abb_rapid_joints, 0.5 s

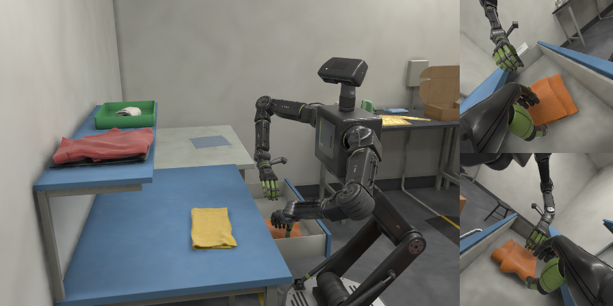R joints 98 51 -143 121 24 17 35, 298 -82 811, 0 41 -91, 1 91 41, 45, tips 15 17 124, 21 77 125, 4 77 125, -12 77 121, -28 79 110. L joints 59 60 -101 116 105 -24 -62, 297 103 742, 1 -24 -97, 0 97 -24, 47, tips 15 -16 125, 21 -76 125, 4 -78 125, -12 -79 122, -27 -81 109. Torso joints 379. Base. Camera 725 1529 1574, -13 -94 -31, -99 15 -1
T_ROB_R: MoveAbsJ [97.7,51.5,-143.3,121.5,23.6,16.5,34.7], vmax, fine, tool0;
T_ROB_R: g_MoveTo 44.8;
T_ROB_R: Set_thumb [14.6,17.0,124.3];
T_ROB_R: Set_index [20.9,76.7,125.3];
T_ROB_R: Set_middle [4.2,76.9,125.1];
T_ROB_R: Set_ring [-12.4,77.4,121.5];
T_ROB_R: Set_little [-27.7,79.1,109.7];
T_ROB_L: MoveAbsJ [59.0,59.5,-101.4,116.4,105.4,-24.1,-62.3], vmax, fine, tool0;
T_ROB_L: g_MoveTo 46.6;
T_ROB_L: Set_thumb [15.2,-15.8,124.8];
T_ROB_L: Set_index [20.7,-76.3,125.5];
T_ROB_L: Set_middle [4.2,-78.5,125.4];
T_ROB_L: Set_ring [-12.4,-78.9,121.5];
T_ROB_L: Set_little [-27.3,-80.7,109.1];
Set_torso [378.6];
Set_base [0.0,0.0,0.0];

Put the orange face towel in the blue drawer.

T_ROB_R: g_MoveTo 44.9;
T_ROB_R: Set_thumb [14.7,17.6,124.2];
T_ROB_R: Set_index [20.9,76.0,125.3];
T_ROB_R: Set_middle [4.3,76.9,125.1];
T_ROB_R: Set_ring [-12.4,77.6,121.5];
T_ROB_R: Set_little [-27.5,78.5,109.7];
T_ROB_L: MoveAbsJ [55.0,59.1,-98.8,113.8,110.4,-24.1,-69.4], vmax, fine, tool0;
T_ROB_L: Set_thumb [15.2,-15.8,123.8];
T_ROB_L: Set_index [20.7,-77.3,125.5];
T_ROB_L: Set_middle [4.2,-76.9,125.4];
T_ROB_L: Set_ring [-12.5,-78.6,121.5];
T_ROB_L: Set_little [-27.2,-80.3,109.0];
Set_base [-0.1,0.0,0.0];
